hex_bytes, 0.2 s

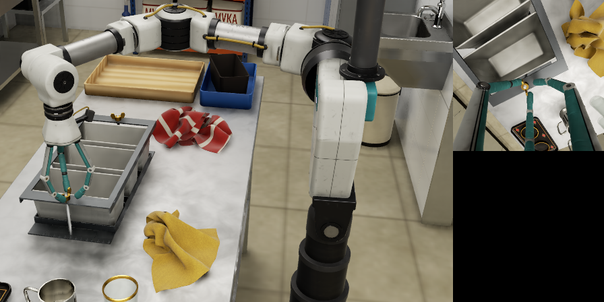R -337 800 1126, 0 100 0, 39 0 -92, 28, tips 0 -22 200, 17 9 199, -15 13 200. Base. Camera 926, 2 51 86, 100 -3 0

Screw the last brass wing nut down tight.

7FA80780A8078088FBECE80080E8028008008007FF7F27FF800800800
